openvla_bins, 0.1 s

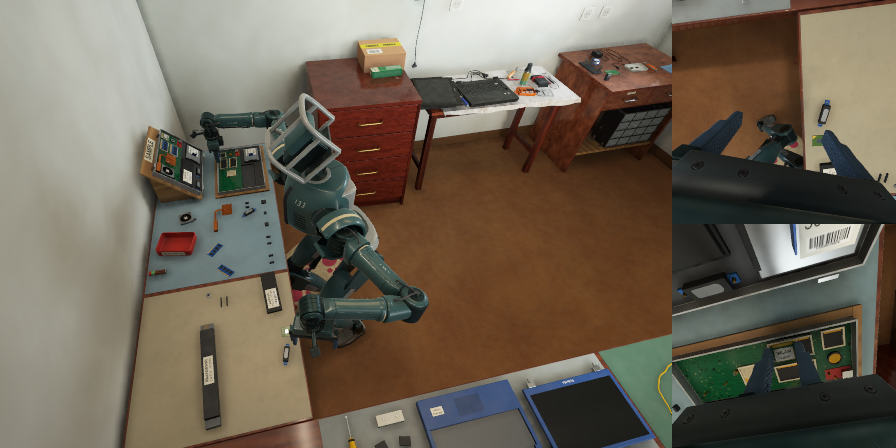R -576 -323 1846, 0 67 74, -21 -73 66, 29. L -63 356 1135, 1 66 75, -99 -8 8, 110. Base. Camera 1228, 0 -66 -75

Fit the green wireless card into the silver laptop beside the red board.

127 118 142 129 128 128 63 128 128 128 128 128 128 255 128 128 128
